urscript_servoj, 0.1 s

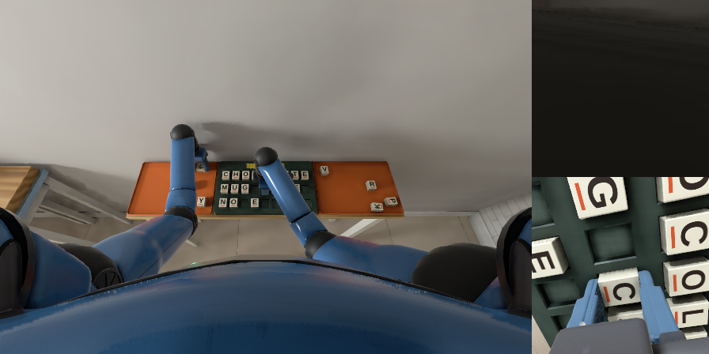R joints -29 13 88 0 -101 -60, 461 1 36, 0 0 -100, 100 0 0, 37. L joints 9 22 74 0 -96 -14, 564 290 29, 0 0 -100, -9 -100 0, 50. Torso joints 755. Base. Head 0 62. Camera 95 0 821, 47 0 -88, 0 -100 0
servoj([-0.5148, 0.2324, 1.5333, 0.0047, -1.7664, -1.0554]) # right
rq_move(155) # right
servoj([0.1520, 0.3829, 1.2938, -0.0031, -1.6773, -0.2389]) # left
rq_move(119) # left
set_torso([0.755])
set_base([0.000, 0.000, 0.0000])
set_head([-0.0009, 1.0822])

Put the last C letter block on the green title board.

servoj([-0.5138, 0.2332, 1.5312, 0.0046, -1.7656, -1.0565]) # right
rq_move(119) # right
servoj([0.1518, 0.3812, 1.2936, -0.0025, -1.6709, -0.2387]) # left
rq_move(228) # left
set_base([0.000, 0.000, -0.0001])
